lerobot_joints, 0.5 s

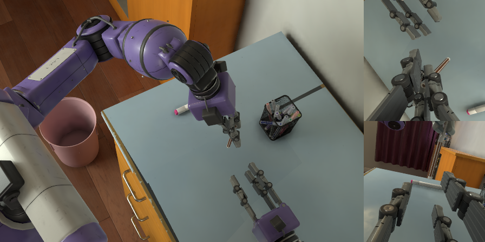R joints 89 78 -75 90 11 59 -120, 610 -86 879, 0 100 -1, 100 0 0, 38. L joints 102 55 -32 112 78 -96 -49, 615 3 987, 32 -37 -87, -77 43 -47, 0. Torso joints 281. Camera 238 -331 1949, 26 38 -89, 87 -49 5
{"right_j1.pos": 89.1, "right_j2.pos": 78.0, "right_j3.pos": -75.5, "right_j4.pos": 89.7, "right_j5.pos": 11.2, "right_j6.pos": 58.8, "right_j7.pos": -119.6, "right_grip.pos": 30, "left_j1.pos": 101.8, "left_j2.pos": 54.6, "left_j3.pos": -32.4, "left_j4.pos": 112.4, "left_j5.pos": 78.3, "left_j6.pos": -95.8, "left_j7.pos": -49.1, "left_grip.pos": 0, "t1.pos": 280.9}

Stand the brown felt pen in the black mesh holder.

{"right_j1.pos": 87.4, "right_j2.pos": 81.2, "right_j3.pos": -75.5, "right_j4.pos": 84.5, "right_j5.pos": 11.2, "right_j6.pos": 67.5, "right_j7.pos": -119.4, "right_grip.pos": 30, "left_j1.pos": 106.7, "left_j2.pos": 54.4, "left_j3.pos": -32.3, "left_j4.pos": 92.6, "left_j5.pos": 79.3, "left_j6.pos": -95.3, "left_j7.pos": -65.7, "left_grip.pos": 0, "t1.pos": 281.8}
